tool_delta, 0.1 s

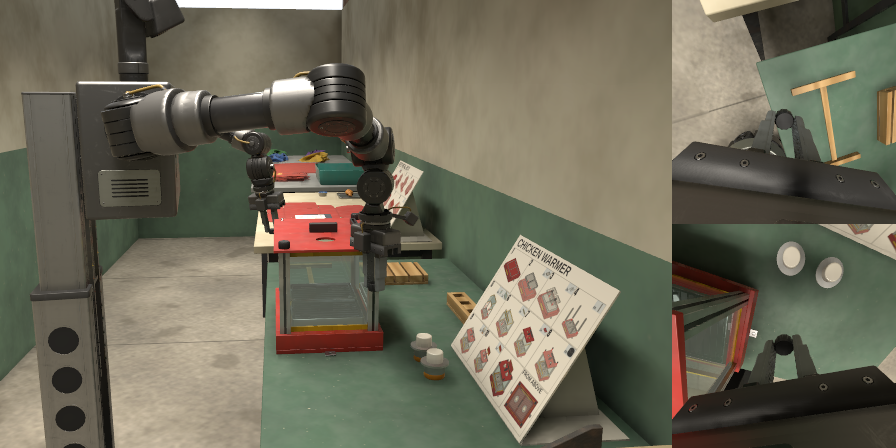R 81 380 1258, 0 100 0, 60 0 -80, 24. L -212 424 2028, 16 98 12, 92 -10 -39, 25. Base. Camera 566, 0 20 98, 100 0 0

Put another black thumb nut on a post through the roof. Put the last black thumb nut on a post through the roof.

R501499488500500497477 L495506492500500498477
